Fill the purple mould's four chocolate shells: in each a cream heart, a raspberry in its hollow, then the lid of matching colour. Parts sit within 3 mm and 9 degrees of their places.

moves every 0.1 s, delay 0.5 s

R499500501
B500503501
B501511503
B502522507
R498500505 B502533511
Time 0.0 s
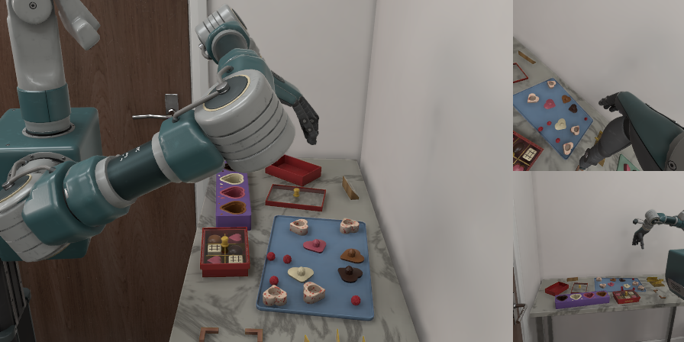C525 R511596491500600501599500511096t515488623i521606624m504606625r487607622l472604602e496558405

B502542514
B503550516
B504556517
B504561519
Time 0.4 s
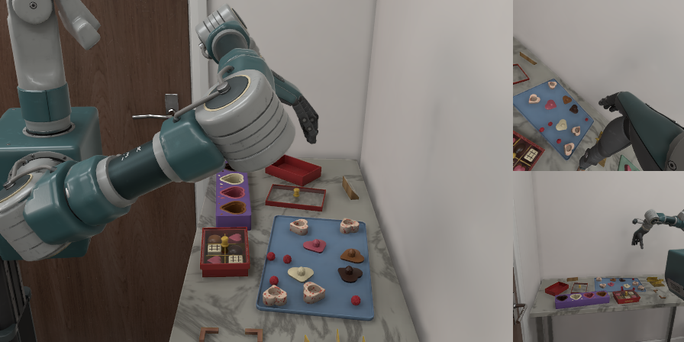C525 R511596495500600501599500512096t515488623i521606624m504606625r487607622l472604602e497558411

B503563520
B503563520
B503561519
B503557518
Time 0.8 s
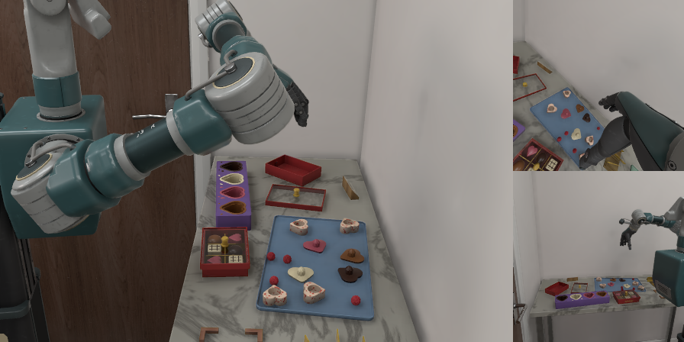C525 R507596522500600501599500517096t515488623i521606624m504606625r487607622l472604602e498558436

B503552516
B503545514
B503536512
B502526509
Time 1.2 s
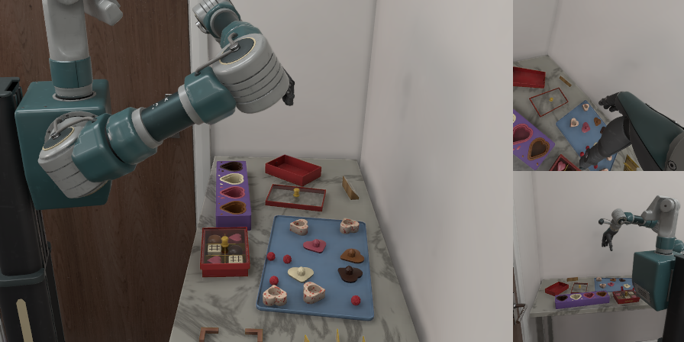C525 R501596555500600501597500523096t515488623i521606624m504606625r487607622l472604602e497558468

B501516505
hold
hold
hold
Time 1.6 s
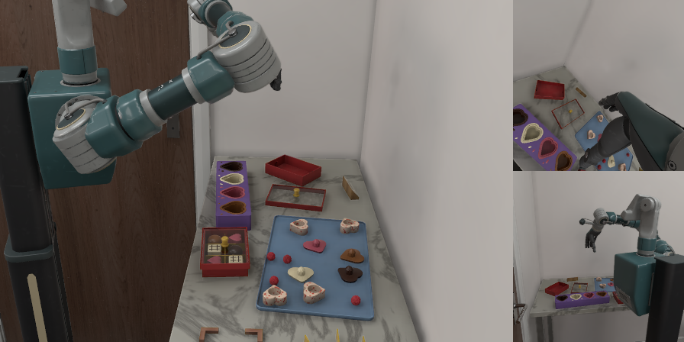C525 R496596580500600500596500527096t515488623i521606624m504606625r487607622l472604602e495558492

hold
hold
hold
hold
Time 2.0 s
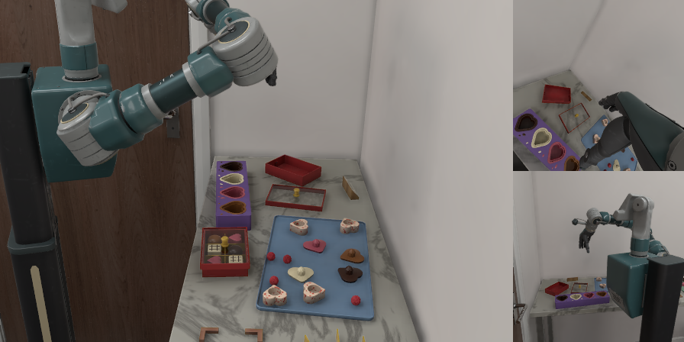C525 R495596584500600500596500528096t515488623i521606624m504606625r487607622l472604602e495558497

hold
hold
hold
hold
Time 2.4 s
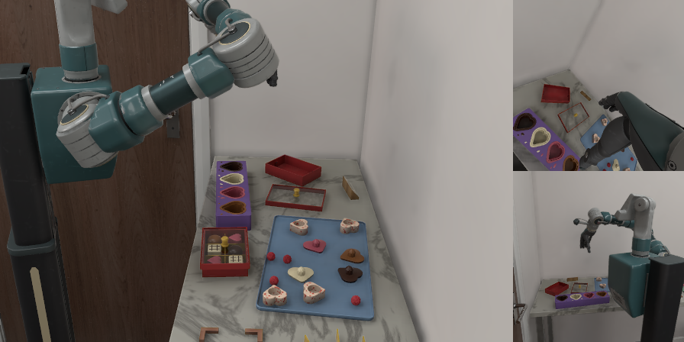C525 R495596584500600501596500528096t515488623i521606624m504606625r487607622l472604602e495558497

R498501501e502498500
Re503495500
Re504493500
R499500501e504493500
Re504491500
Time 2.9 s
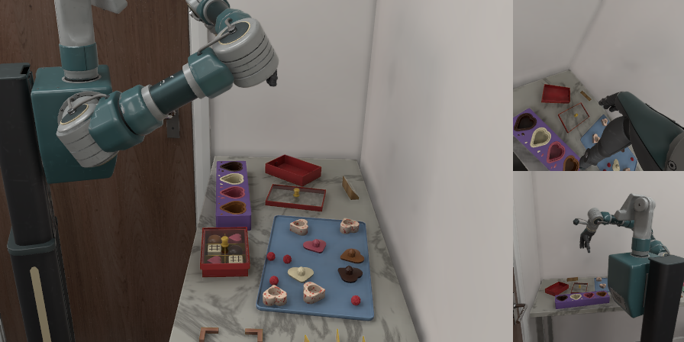C525 R495596584500600501596500528096t515488623i521606624m504606625r487607622l472604602e495558497

R499501501e504490500
Re505490501
Re505490501
Re504489501
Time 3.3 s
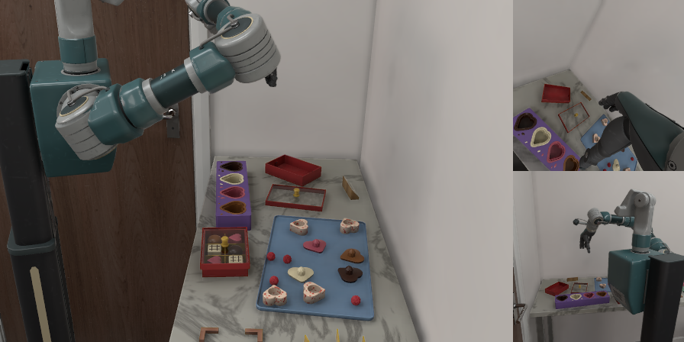C525 R495596584500600501596500528096t515488623i521606624m504606625r487607622l472604602e496555497

Re504490501
R499499501e504491501
Re503492501
Re502493501
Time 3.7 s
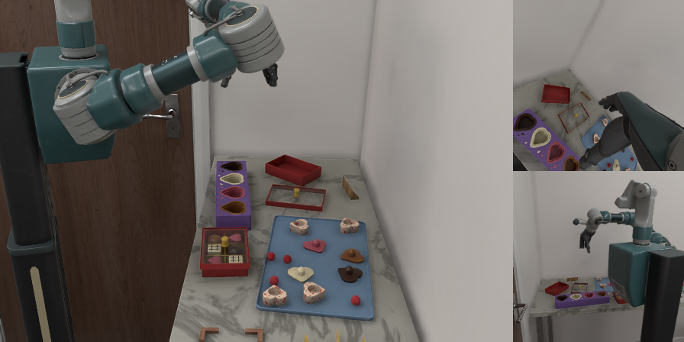C525 R495596584500600501596500528096t515488623i521606624m504606625r487607622l472604602e498550498

Re502495501
R498499501
hold
hold
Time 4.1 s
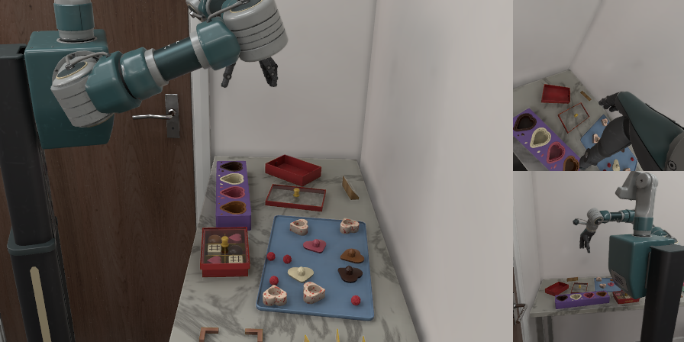C525 R495596584499600501596500528096t515488623i521606624m504606625r487607622l472604602e499545498

hold
hold
hold
Ri499500500m500496500
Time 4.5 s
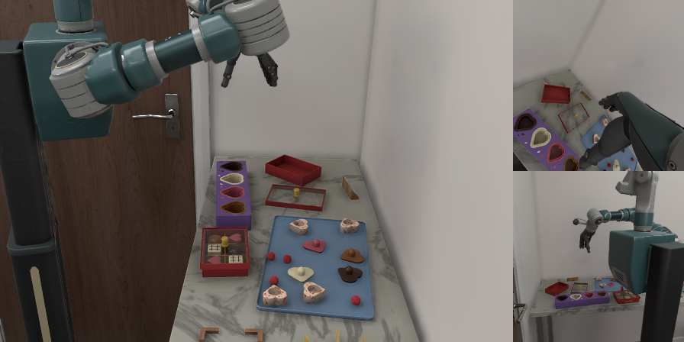C525 R495596584499600501596500528096t515488623i521606624m504606625r487607622l472604602e500544498

Ri497500500m500476497r500484501l500495502
Ri496500500m501449480r500456492l502471507
Ri495500500m502444456r502437465l506442492
Rm502464456r503451448l507440464
Rm501486472r503476456l505465455
Rm501497491r501496478l501492466
Rm500499494l500501488
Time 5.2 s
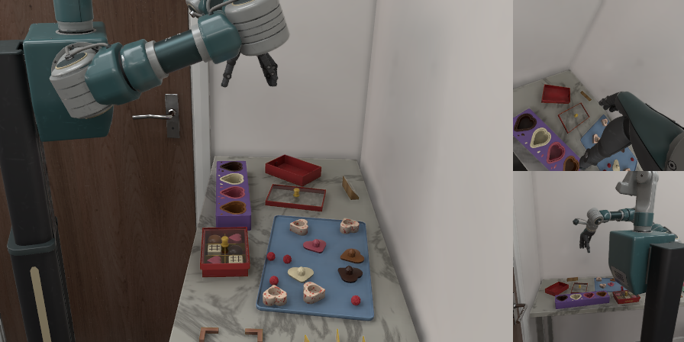C525 R495596584499600501596500528096t515488623i519606624m504592624r487598623l472601604e500544498

Rr500501496l501500494
Rm500500497
Rr500500498l500500498
Rr500500499l500500499
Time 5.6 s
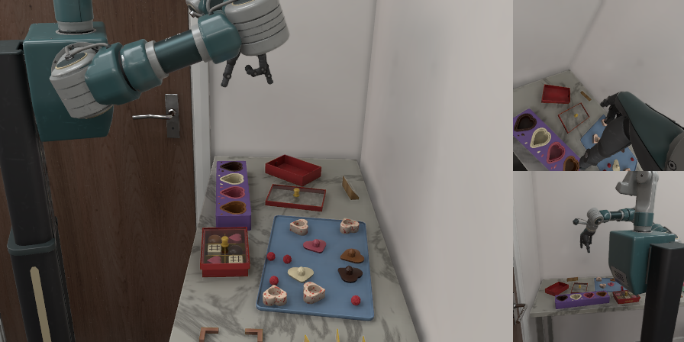C525 R495596584499600501596500528072t515488623i515605624m506544579r490540572l479538569e500544498

hold
hold
hold
hold
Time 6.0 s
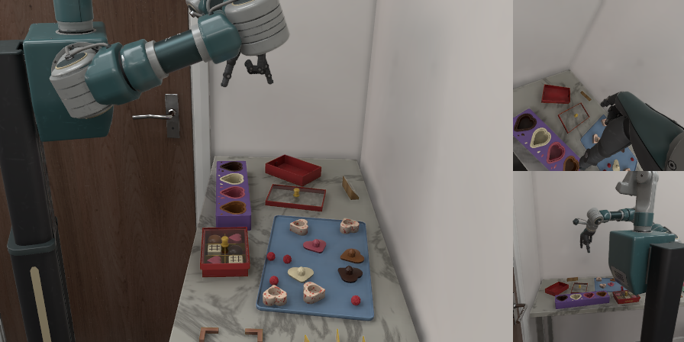C525 R495596584499600501596500528072t515488623i515605624m506544574r490540567l479539560e500544498

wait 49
R503504498499504499500t500505502i500489502
R509510494499509499500t500511502i500483502
R517517490499513499500t500511501i500484501
R524522486500516500500t500512500i500489500
R528525484500517500500t500510500i500496500
R529527483500517500500t500511500i500495500
R528528484500518499500t500504500i500496500
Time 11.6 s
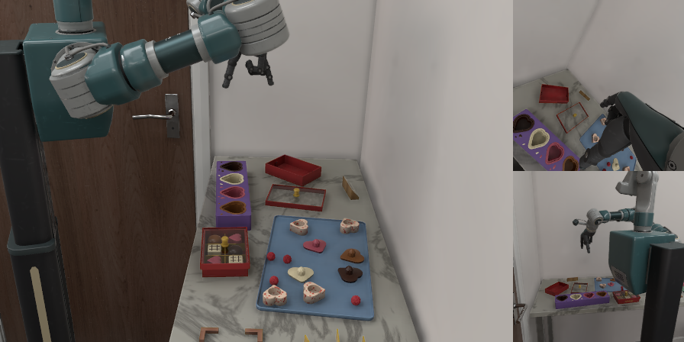C525 R497597583500600500598500522062t515492624i515596626m506544575r490540566l479539560e500545498

R528528483500518499500t500515499i501482498m500500498r500500498l500500498
R528528483499518500500t500501500i500498500m500500499r499500500l500500499
R528527483499517500500t500503500i500497500
R528528484500517499500t500497500i499508501m500500501r500500501l500500501
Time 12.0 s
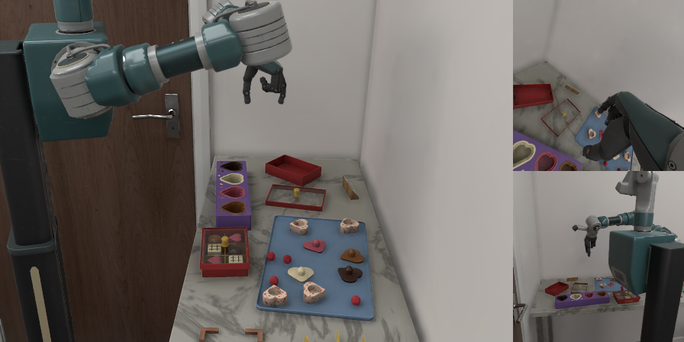C525 R509608576500600500600500498043t515506625i515585626m506544575r490540566l479539560e502550496

R527529484500518499500
R527529484500518499500
R527529484500517499500
R526529484500517500500
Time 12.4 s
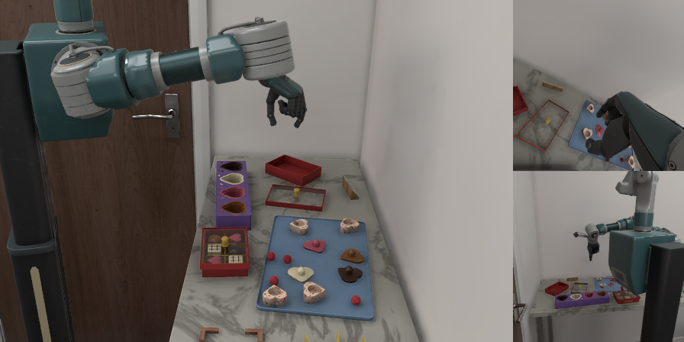C525 R522620569500600499596500471033t515513625i515578625m506544573r490540566l479539559e504557495

R526530484500518500500
R525530485500518499500
R525531485500517499500
R524532485500517500500
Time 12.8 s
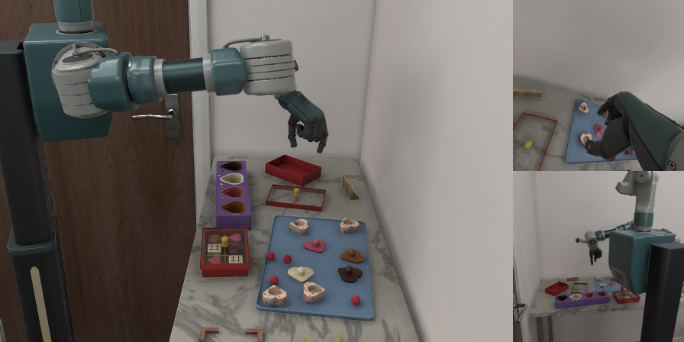C525 R535633562500600500585500447036t515512624i515582626m506544574r490540566l479539559e505565495

R523533486500517500500
R520534488500518499500
R517534490500518499500
R511529493499517499500
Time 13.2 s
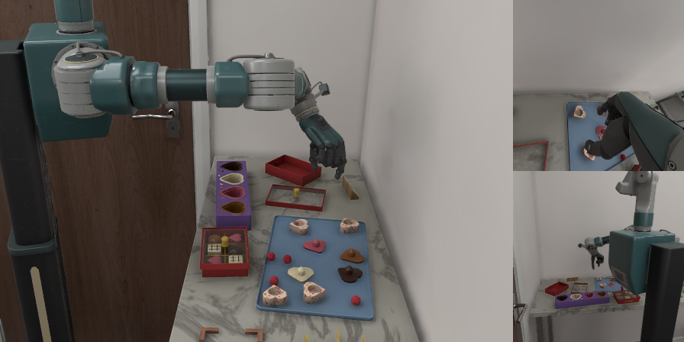C525 R547646555500600500568500427036t515512624i515582626m506544574r490540566l479539559e505574498

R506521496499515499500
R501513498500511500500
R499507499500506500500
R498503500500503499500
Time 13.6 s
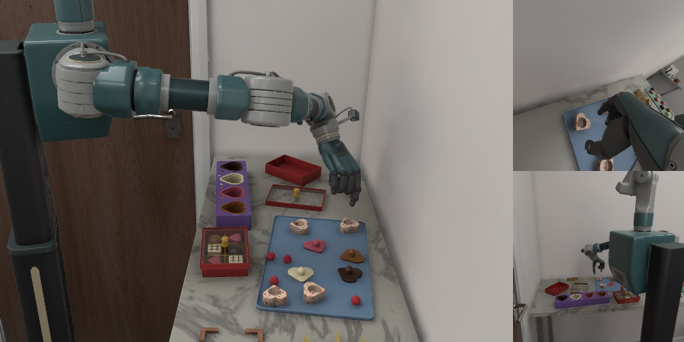C525 R557661550500600500546500411036t515512624i515582626m506544574r490540566l479539559e504585506

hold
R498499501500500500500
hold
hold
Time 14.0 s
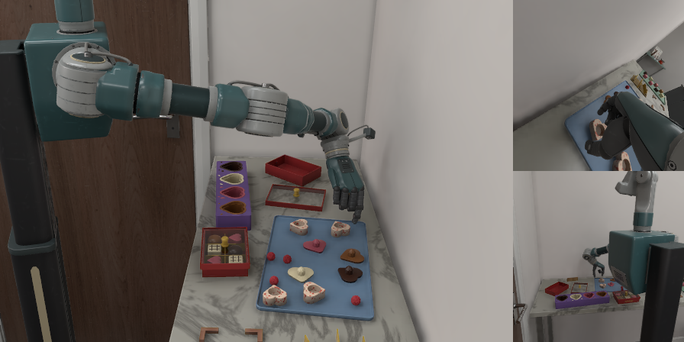C525 R559668549500600500531500405036t515512624i515582626m506544574r490540566l479539559e502591512

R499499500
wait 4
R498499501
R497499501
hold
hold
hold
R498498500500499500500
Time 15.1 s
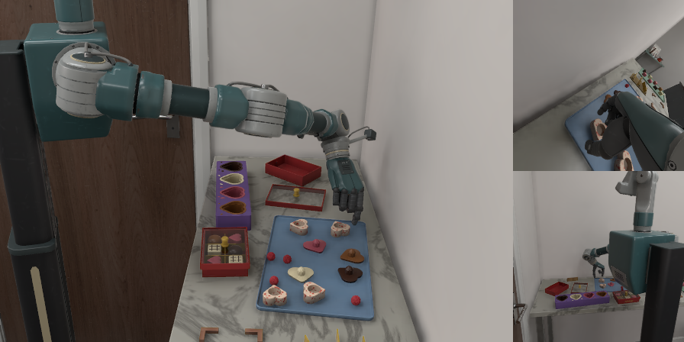C525 R559668549500600500530500405036t515512624i515582626m506544574r490540566l479539559e502591513

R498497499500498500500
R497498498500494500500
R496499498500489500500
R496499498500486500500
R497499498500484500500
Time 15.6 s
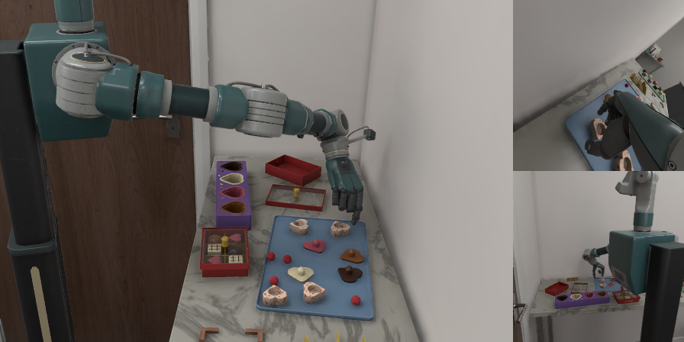C525 R559668549500600500530500405036t515512624i515582626m506544574r490540566l479539559e502591512

R497499498500484500500
R497499499500484499500
R497499498500484499500
R497499498500484500500
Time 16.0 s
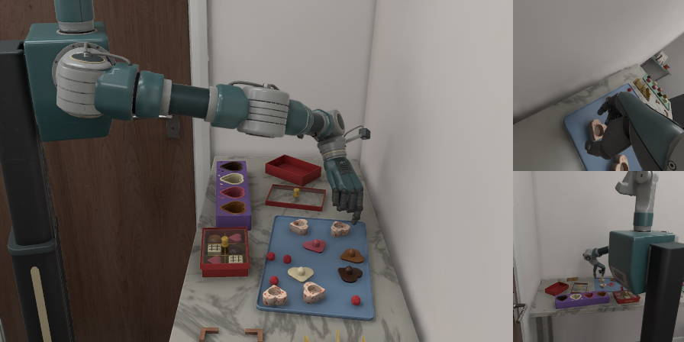C525 R558668548500600500543500410036t515512624i515582626m506544574r490540566l479539559e503589506

R497499498500484500500
R497499498500484500500
R497499498500484500500
R497499498500484500500
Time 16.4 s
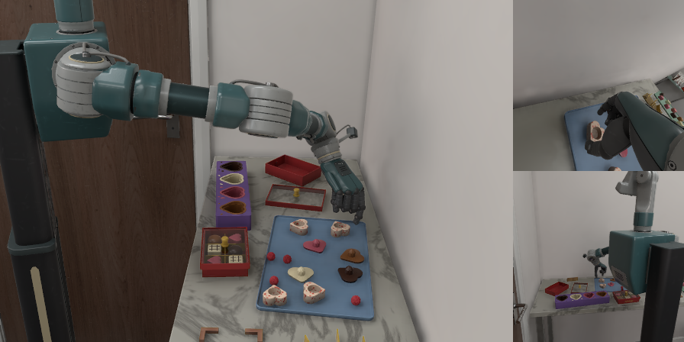C525 R557668547501600500564499423036t515512624i515582626m506544574r490540566l479539559e504586499

R497500498500484500500
R497499498500484500500
R497499499500484500500
R497499498500485500500
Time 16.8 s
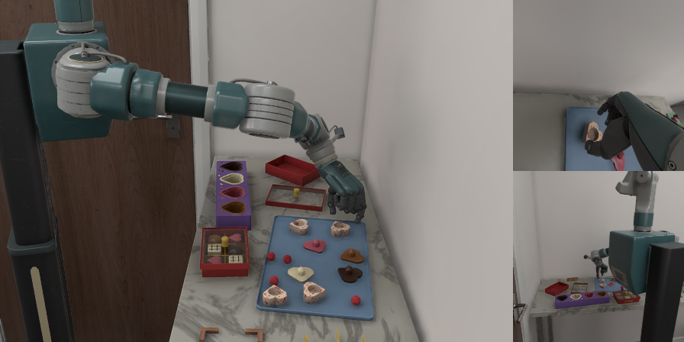C525 R556668546500600500581500441036t515512624i515582626m506544574r490540566l479539559e505583492

R497500498500489500500
R497499499500493500500
hold
R498499500
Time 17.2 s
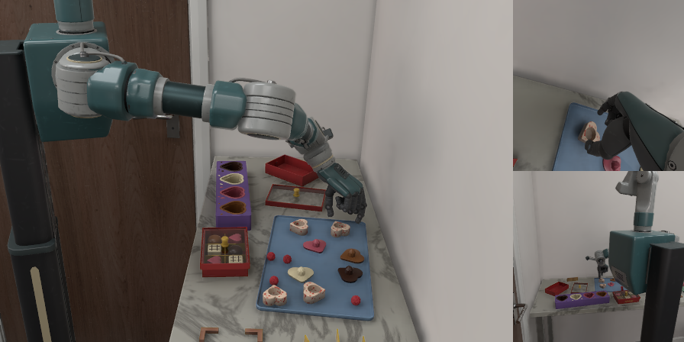C525 R555668545500600500592500462036t515512624i515582626m506544574r490540566l479539559e504581485

hold
hold
hold
R497505500
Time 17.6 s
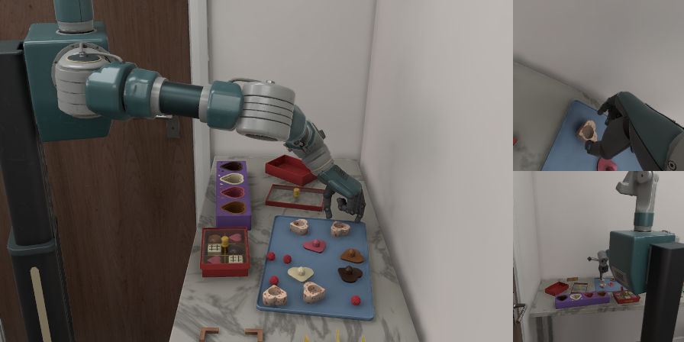C525 R555668544500600500596500473036t515512624i515582626m506544574r490540566l479539559e504580481

R496510500
R497512501
R498512501t500503500i500497500
R499509501t500505500r500500499
R499506501t500509499i501493499m500500497r500500497l500500498
Rt500501500i500498500m500500501r499500500l501500500
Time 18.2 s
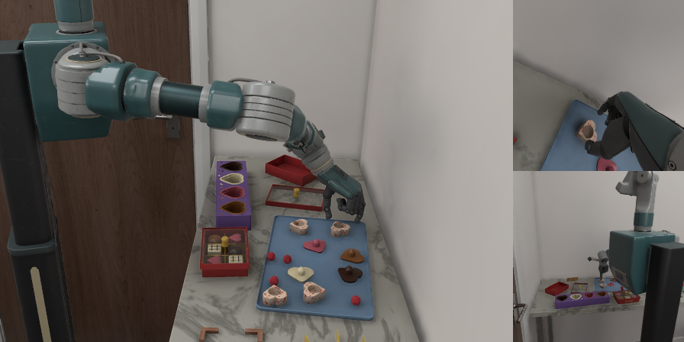C525 R554669544500600500596500473036t515512624i515582626m506544574r490540566l479539559e504581481

Ri500501500m500500501r500500501
R499499500t500500501i500498500l500500501
Rt500504500i500495500
hold
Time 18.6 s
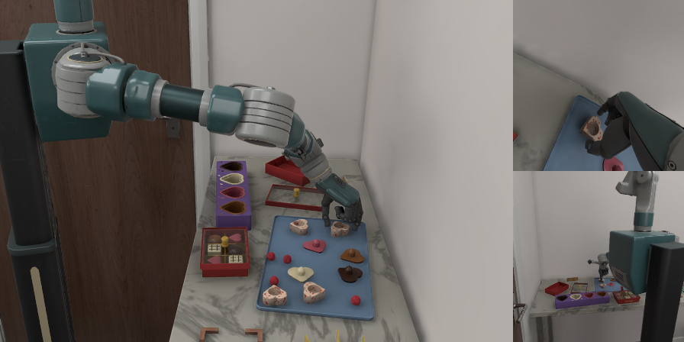C525 R554674544500600500596500473031t515515624i515579626m506544574r490540566l479539559e504584483

Rt500505500i500495500
Rt500503499i500497499m500500499
Rt500507499i501493499m500500497r500500498l501500498
Rr500500497
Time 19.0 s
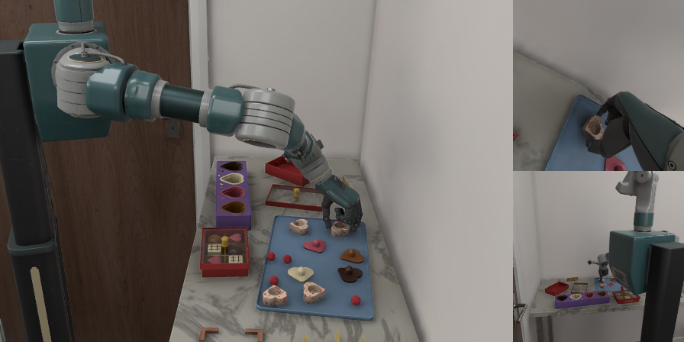C525 R554674544500600500596500473028t515517625i515577625m506544575r490540566l479539559e504584483

R498495501t500508499i501493499m500500497l501501497
R498489501500498500500i500493499m500500497r500500497
R497481502500493500500m500500497r500500497l500500498
R495476505500489500500m500500497r500500497l500500498
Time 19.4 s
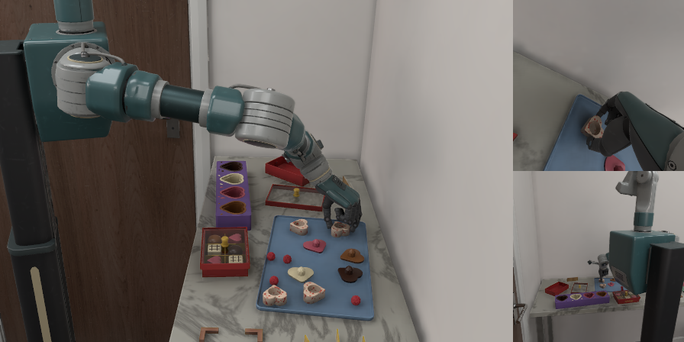C525 R554674544500600500596500473025t515519624i515574625m506544574r490540566l478539559e504584483

R488471514500486500500
R480471524500485500500m500500497r500501497l500501498
R472479534500484500500
R467489539500484500500
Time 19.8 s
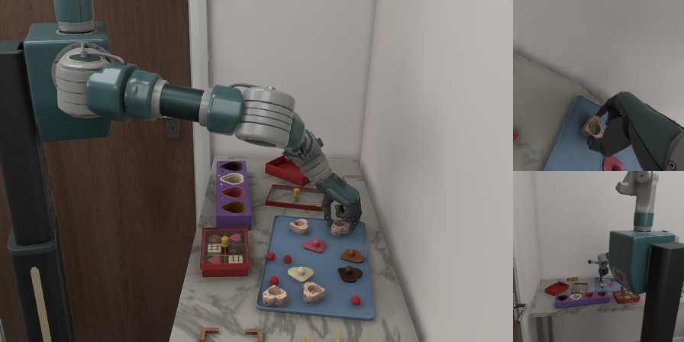C525 R554671544500600500597500475024t515520624i515573625m506544570r490540563l479540556e504581481

R464496542500485500500m500501498r499501499l500501498
R464498542500485500500
R464500542500485500500
R464500542500485500500e504498527
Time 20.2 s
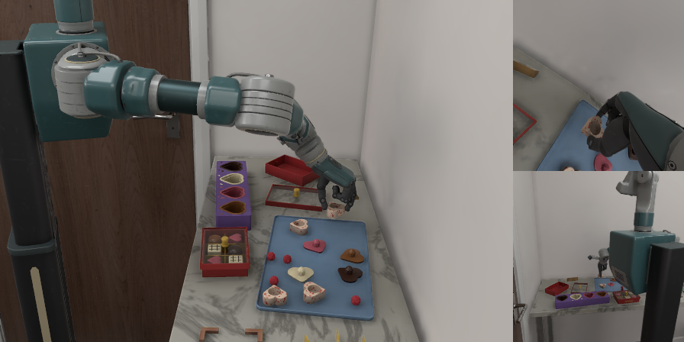C525 R548660551500600500600500496024t515520624i515573625m506544567r490540559l479540554e504575479

R464500542500484500500e503498529
R464499542500484500500
R463500542500484500500
R464500542500485500500
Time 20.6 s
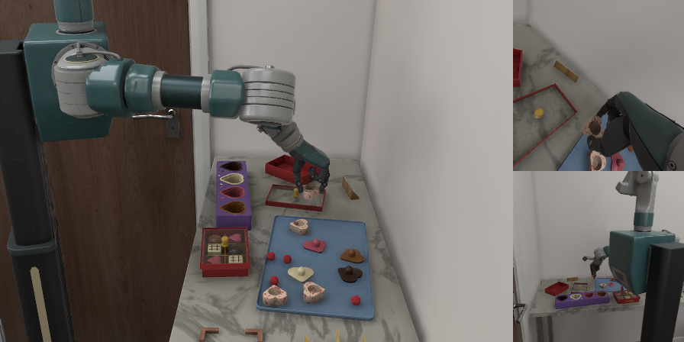C525 R532658568500600500598500519024t515520624i515573625m506545565r490541558l478541552e505575488

R464500542500485501500
R464500542500485501500
R464500542500484500500
R464500541501484500500
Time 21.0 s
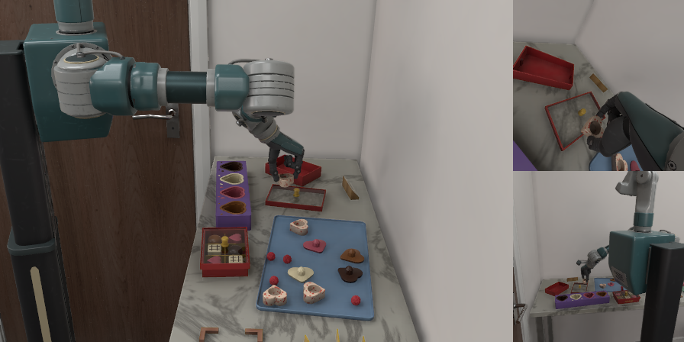C525 R516658585501600500591500541024t515520624i515573625m506545564r490541558l478541552e505575502

R467501538501485500500
R472502533500485500500e493510522
R478504525500485500500e495517512
R484505517500485500500e497521503
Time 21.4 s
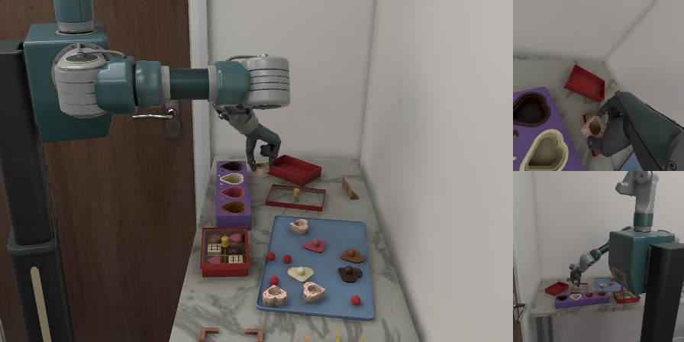C525 R501659602500600499579500561024t515520624i515573625m506545564r490541558l478541552e503576516

R490505510500489500500e498518500
R495504505501494500500e499512498
R498502501501497500500e500507497
hold
